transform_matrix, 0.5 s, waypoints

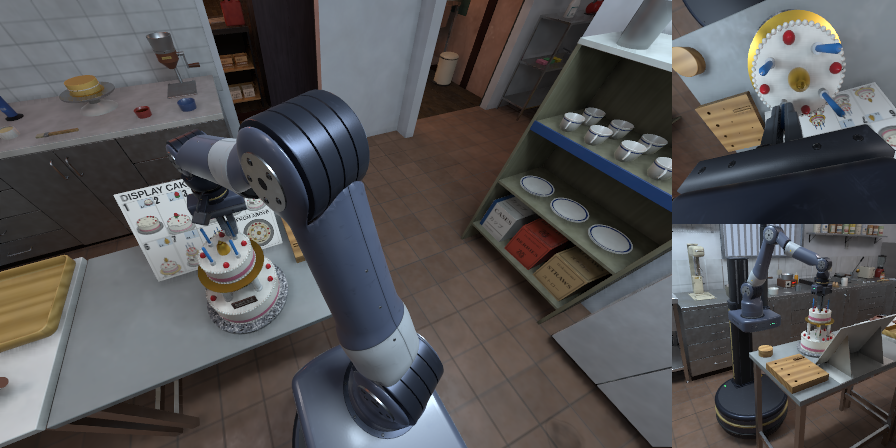R 490 215 278, 1 0 -100, 0 100 0, 6. Base. Camera 13 125 779, 60 -24 -76, -37 -93 0
matrix: -1.000 -0.002 0.006 0.490 -0.002 1.000 -0.002 0.215 -0.006 -0.002 -1.000 0.278; gripper: 0.006
base: 0.000 0.000 0.000

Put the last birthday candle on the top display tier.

matrix: -1.000 -0.002 0.007 0.490 -0.002 1.000 -0.001 0.215 -0.007 -0.001 -1.000 0.278; gripper: 0.022
